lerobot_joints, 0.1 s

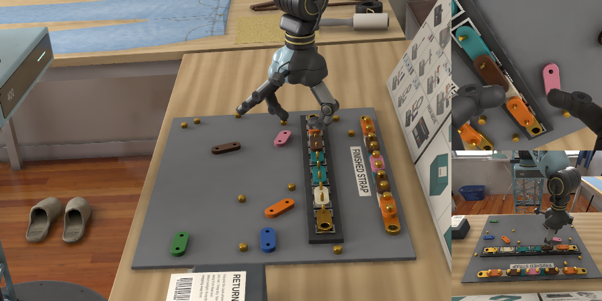R joints 22 53 41 101 -43 46 -108, 717 98 827, -6 3 -100, -85 52 7, 48, tips 0 -37 158, 30 124 158, 0 34 160, -30 124 158. Torso joints 496. Camera 714 -1305 1512, -10 88 -47, 99 6 -9
{"j1.pos": 21.7, "j2.pos": 53.4, "j3.pos": 41.1, "j4.pos": 100.6, "j5.pos": -42.8, "j6.pos": 46.5, "j7.pos": -108.5, "grip.pos": 32, "thumb_x.pos": 0.0, "thumb_y.pos": -37.1, "thumb_z.pos": 157.7, "index_x.pos": 30.3, "index_y.pos": 123.6, "index_z.pos": 158.1, "middle_x.pos": 0.0, "middle_y.pos": 34.4, "middle_z.pos": 160.0, "ring_x.pos": -30.3, "ring_y.pos": 123.5, "ring_z.pos": 158.1, "t1.pos": 495.8}

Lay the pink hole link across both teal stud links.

{"j1.pos": 20.0, "j2.pos": 51.9, "j3.pos": 39.2, "j4.pos": 102.2, "j5.pos": -40.2, "j6.pos": 44.3, "j7.pos": -99.1, "grip.pos": 32, "thumb_x.pos": 0.0, "thumb_y.pos": -37.2, "thumb_z.pos": 157.8, "index_x.pos": 30.3, "index_y.pos": 125.0, "index_z.pos": 157.4, "middle_x.pos": 0.0, "middle_y.pos": 34.1, "middle_z.pos": 159.5, "ring_x.pos": -30.3, "ring_y.pos": 125.0, "ring_z.pos": 156.7, "t1.pos": 495.7}
